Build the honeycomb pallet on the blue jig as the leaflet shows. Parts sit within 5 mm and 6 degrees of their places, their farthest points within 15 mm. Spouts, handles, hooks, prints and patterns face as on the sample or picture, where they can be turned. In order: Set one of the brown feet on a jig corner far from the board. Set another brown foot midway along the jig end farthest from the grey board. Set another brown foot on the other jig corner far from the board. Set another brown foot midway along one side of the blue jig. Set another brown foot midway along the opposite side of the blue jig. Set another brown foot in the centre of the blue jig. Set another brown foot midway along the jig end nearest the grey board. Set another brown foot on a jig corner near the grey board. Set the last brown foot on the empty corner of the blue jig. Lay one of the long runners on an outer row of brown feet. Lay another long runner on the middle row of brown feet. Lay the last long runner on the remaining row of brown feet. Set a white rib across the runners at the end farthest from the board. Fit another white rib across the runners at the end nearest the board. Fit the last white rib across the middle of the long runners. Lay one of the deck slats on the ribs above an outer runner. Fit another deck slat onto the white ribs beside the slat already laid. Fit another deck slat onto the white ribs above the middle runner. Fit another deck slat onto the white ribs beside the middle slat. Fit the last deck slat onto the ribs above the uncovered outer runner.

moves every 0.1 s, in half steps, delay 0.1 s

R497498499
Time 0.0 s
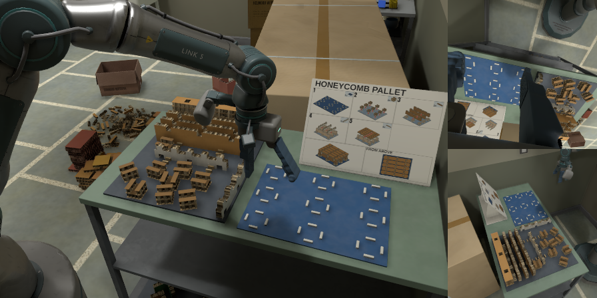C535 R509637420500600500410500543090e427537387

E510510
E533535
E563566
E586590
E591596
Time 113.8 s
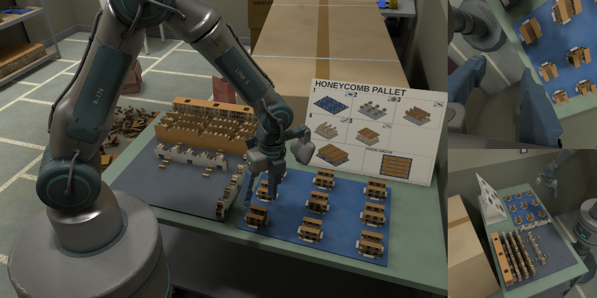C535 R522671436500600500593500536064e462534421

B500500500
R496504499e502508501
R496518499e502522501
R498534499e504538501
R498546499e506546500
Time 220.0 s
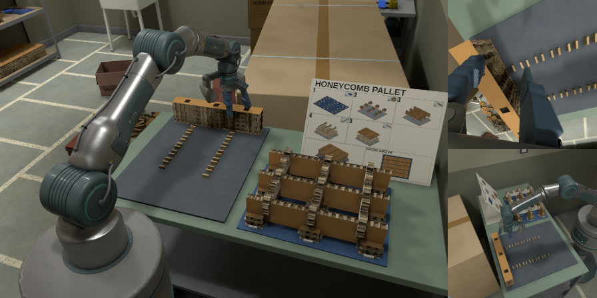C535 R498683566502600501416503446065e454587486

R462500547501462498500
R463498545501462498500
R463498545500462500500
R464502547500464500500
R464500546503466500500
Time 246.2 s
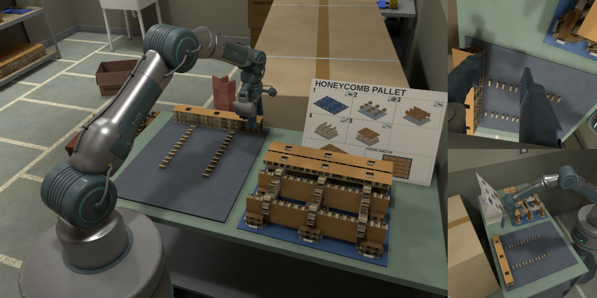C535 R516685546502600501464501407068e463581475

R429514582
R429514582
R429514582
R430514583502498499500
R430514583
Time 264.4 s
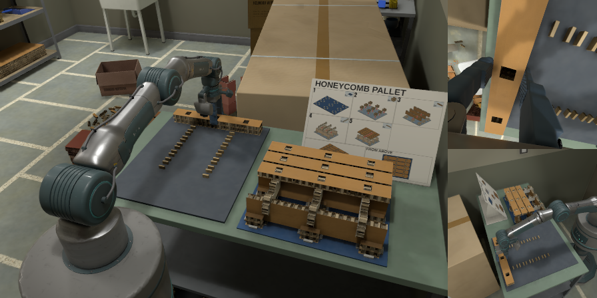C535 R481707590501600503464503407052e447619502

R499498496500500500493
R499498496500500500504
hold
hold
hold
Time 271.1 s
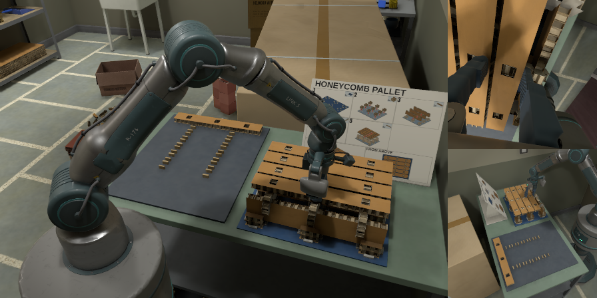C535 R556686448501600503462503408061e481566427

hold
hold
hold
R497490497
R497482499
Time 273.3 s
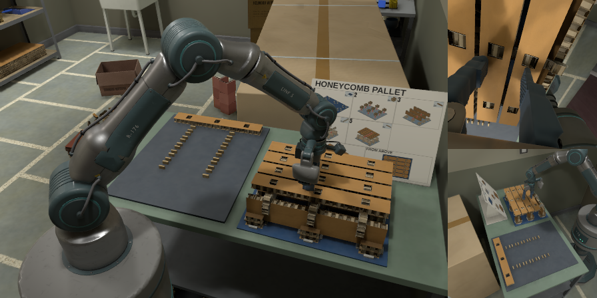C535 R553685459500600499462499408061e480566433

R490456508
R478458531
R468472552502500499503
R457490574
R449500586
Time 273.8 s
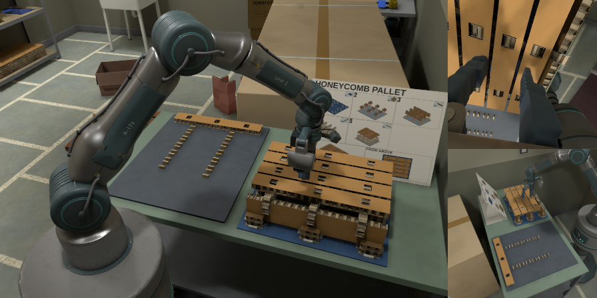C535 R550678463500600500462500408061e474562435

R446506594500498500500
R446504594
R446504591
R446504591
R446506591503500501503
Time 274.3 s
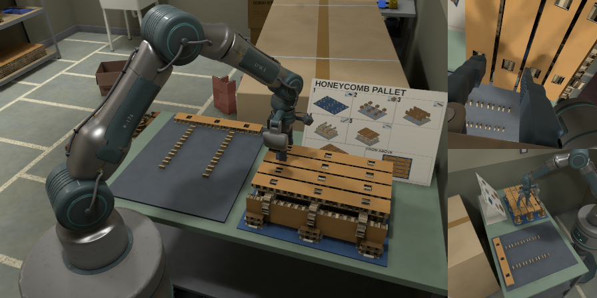C535 R536679490501600500463500407064e469563447

R445508593
R447510593
R446514591502498499500
R448518590
R448520590
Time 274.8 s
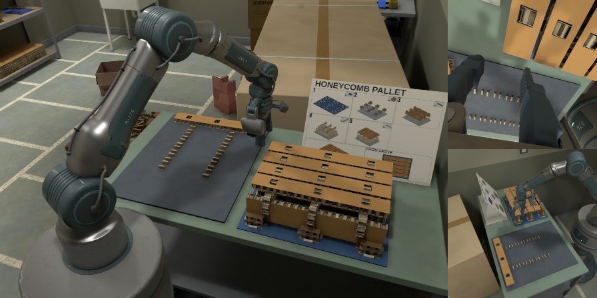C535 R523682513501600500463500407067e463567460

R447524590
R447524590
R447524590504500500500
R447522590
R449522589
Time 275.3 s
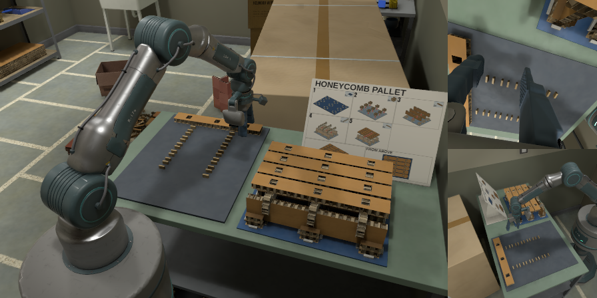C535 R508689541501600501463501407067e459576474

R447524590502498499500
R447526588
R447524589
R449522589
R448524589
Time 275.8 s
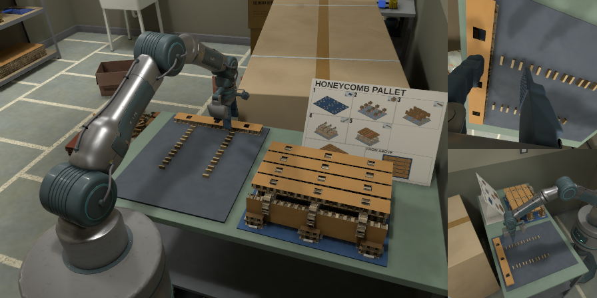C535 R494697565501600501464502407067e453590489

R450524586504500499500
R453520578
R465514559
R478508537503498501500
R489502515
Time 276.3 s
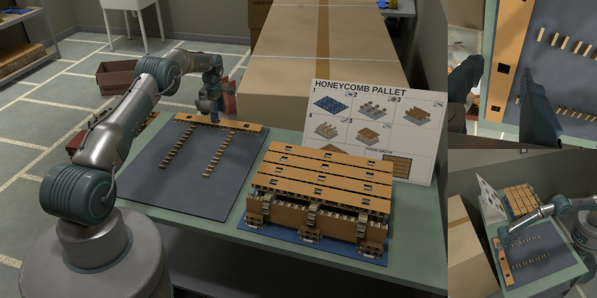C535 R482703587502600502464502407067e447612500

hold
hold
hold
hold
hold
R499498498
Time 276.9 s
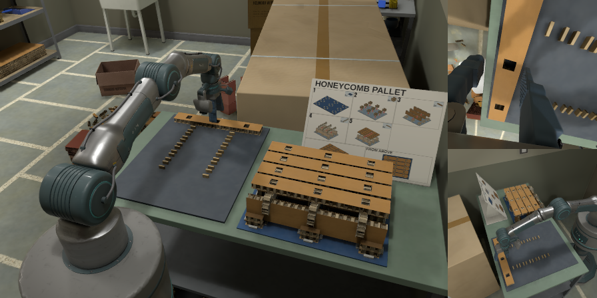C535 R481703590501600503465503406067e447615501

hold
R499498496
hold
R499496496
R499500496
R499504496
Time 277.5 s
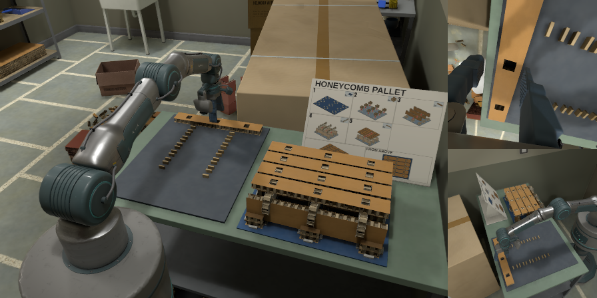C535 R481703590501600503465503406067e447615501

R500512496
R500520496
R500526496
R499526498
R500520500
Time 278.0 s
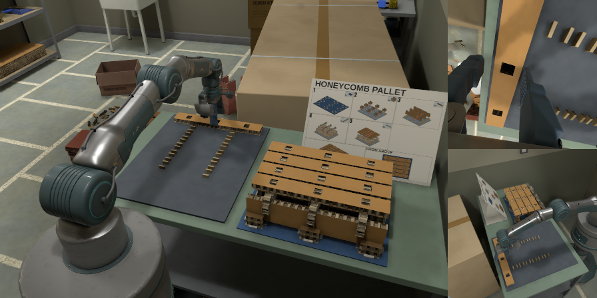C535 R481708589501600503465503406067e447617502

R498512501
R499504498
hold
hold
R497496497500500500480
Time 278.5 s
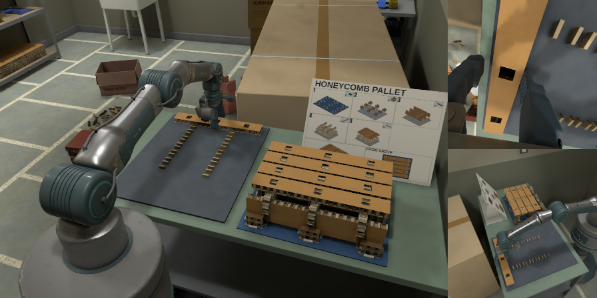C535 R482712590501600503465503406067e448621502

hold
hold
hold
hold
R499498496500500500493
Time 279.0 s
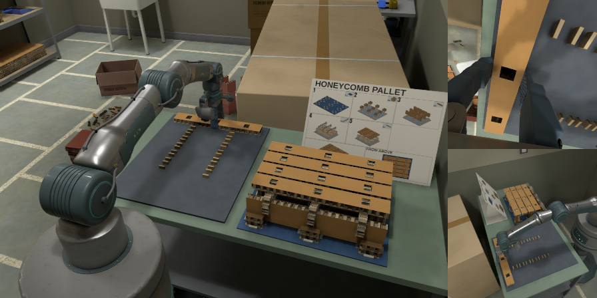C535 R482712590501600503465503406052e448621503

R499498496500500500504
hold
hold
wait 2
R499488496
R500476494
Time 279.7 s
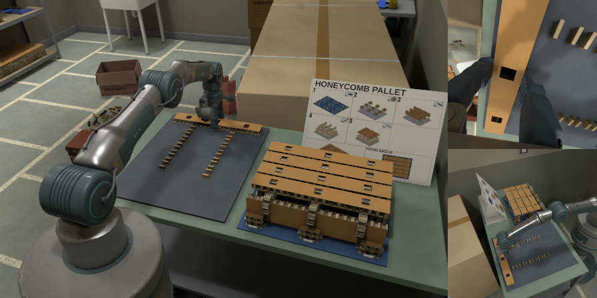C535 R482712590501600503465503406052e448621503

R504458483
R510448469
R522446445
R529452425
R536454414
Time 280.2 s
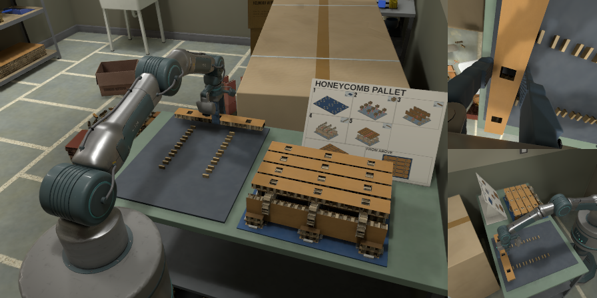C535 R485702584501600503465503406052e449607498

R536456409
R538458409
R538458409
R538458409
R538456409
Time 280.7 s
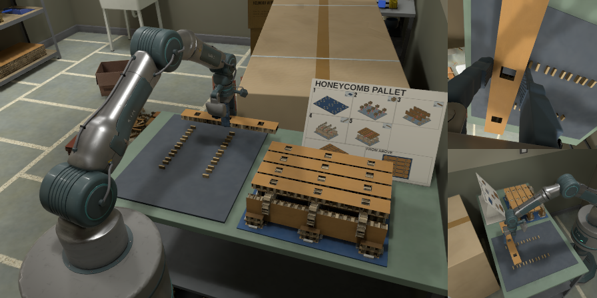C535 R495691560501600504465504406052e453583484

R536456409
R536458409
R536460409497502499500
R538464409
R540474408
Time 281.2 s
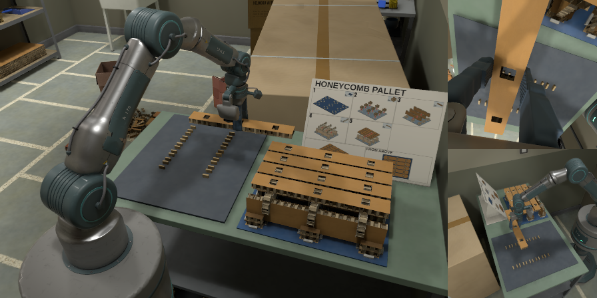C535 R506681535501600503464503407052e456568468

R540482405500500500500
R540490403
R540494403
R540498403
R540498403
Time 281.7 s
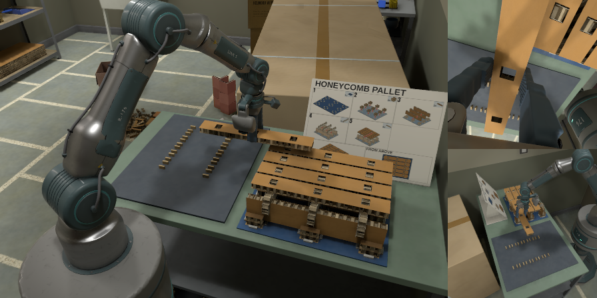C535 R517677510501600504464504407052e459560453

R540496403497502499500
R540496403
R541496402
R541498402
R541498402
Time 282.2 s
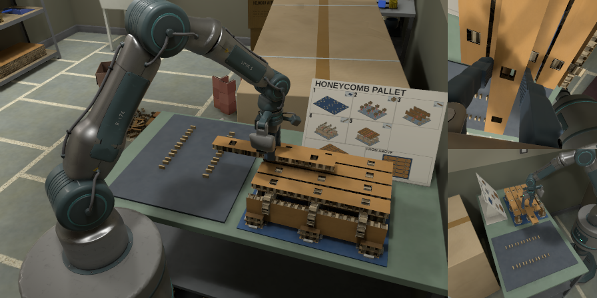C535 R528677486501600503464503407052e463556441

R539498403
R539496403
R541496402
R541496402499502498500
R540498405
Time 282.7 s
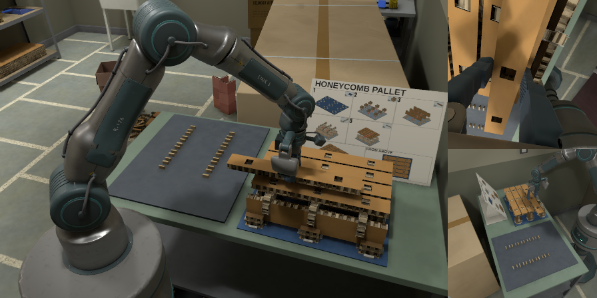C535 R540677457501600503463503407052e468556429

R537502410
R532508420
R522516443
R511520468
R504518488
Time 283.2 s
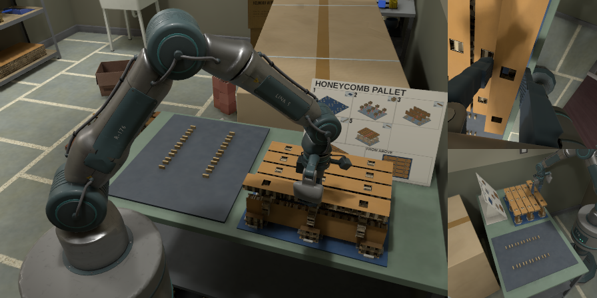C535 R550679436501600503463503407052e474559420

R499510496
R497504499
hold
hold
R497496499
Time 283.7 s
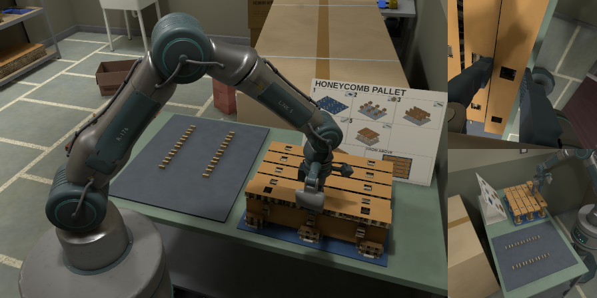C535 R551683434501600502463503407052e476560420

hold
hold
hold
R496496500
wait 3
R500500500
R500504500
R498508501
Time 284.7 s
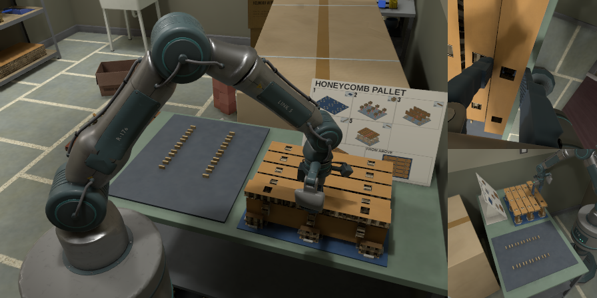C535 R551683434501600502463503407052e476560420

R497510499
R497510499
R497508499
R499502498500500500500
hold
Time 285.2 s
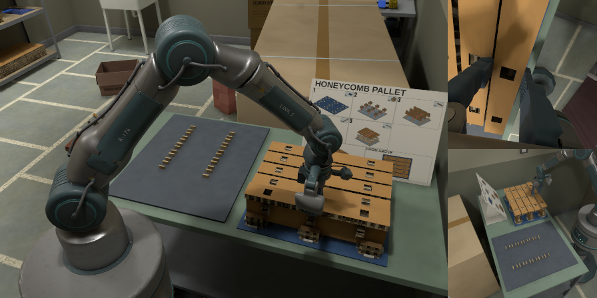C535 R551686435501600503463503407052e477561420

hold
R497498499500500500510
R497498499500500500509
hold
hold
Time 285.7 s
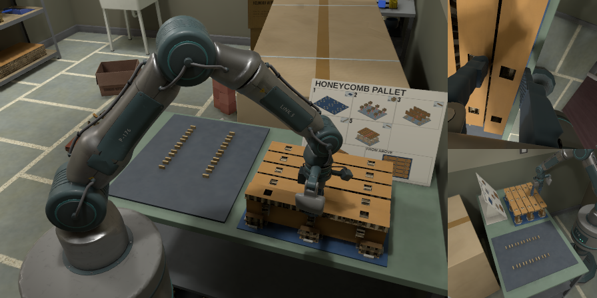C535 R551686434501600502463502407061e478562420

hold
R496496495
R495496493
R497496493
hold
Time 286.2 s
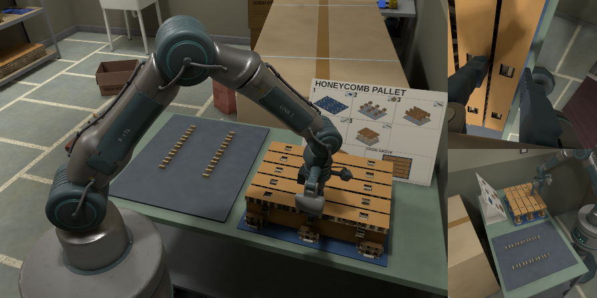C535 R550686434501600502463503407061e477561420

hold
hold
R497490499
R496482500
R495468504
R494458511
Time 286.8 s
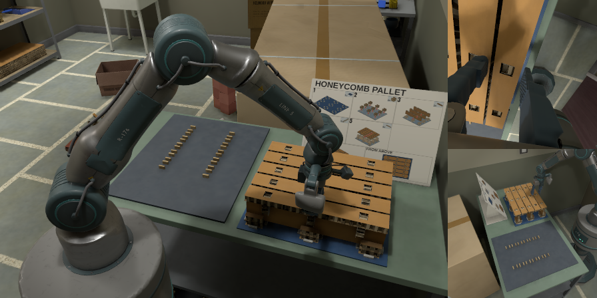C535 R550684434501600502463503407061e477561420

R490462528498500501500
R484476545496500501500
R485500547
R488516535498500501500
R492524516
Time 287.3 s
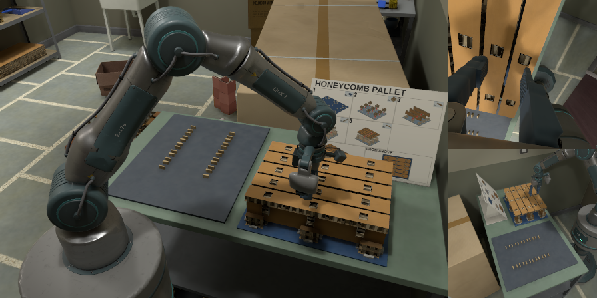C535 R548679443500600500463500407061e473558424

R495526504
R497524499
R497520499
R497514499
R497508499
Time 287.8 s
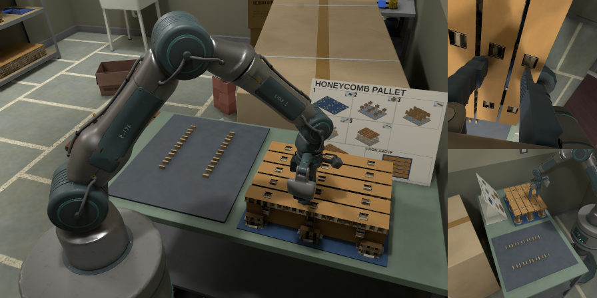C535 R547685445500600500463500407061e476561426

R497510499
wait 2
R497500499
R497490499
R495466498
R490440496502500499512
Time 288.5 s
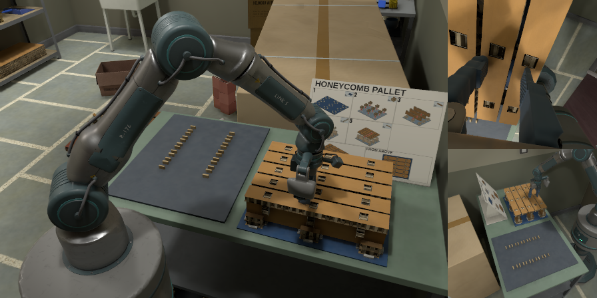C535 R547685445500600500463500407061e476561426

R477418490
R465410488500500500524
R457406485
R455412484500500500505
R462432487
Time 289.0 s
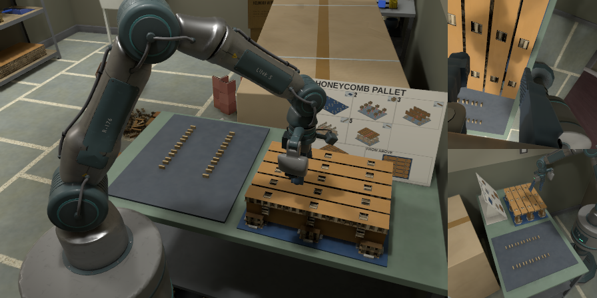C535 R540662442500600500463501407088e462551422

R475454491
R488478496
hold
hold
hold
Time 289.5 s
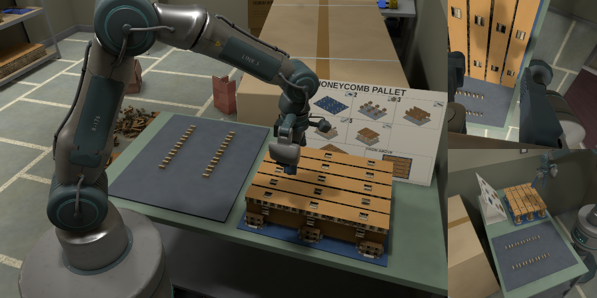C535 R535654441500600500463501407090e454546420

hold
hold
hold
hold
hold
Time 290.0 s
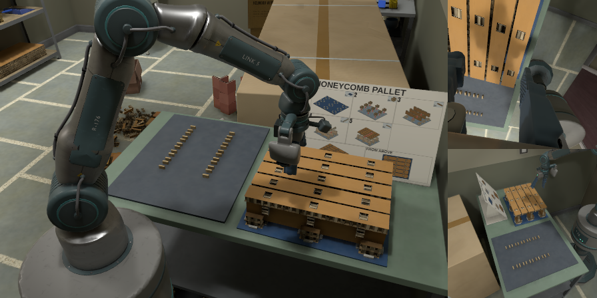C535 R535654441500600500463500407090e454546420

hold
hold
hold
hold
hold
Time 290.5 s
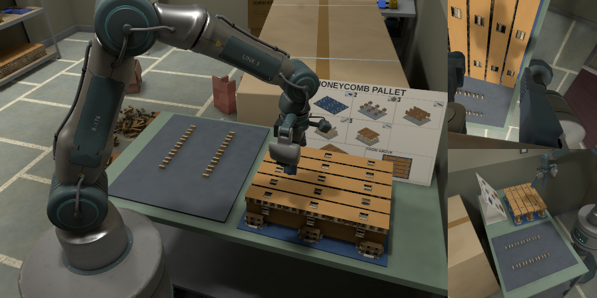C535 R535654441500600500463500407090e454546420

done
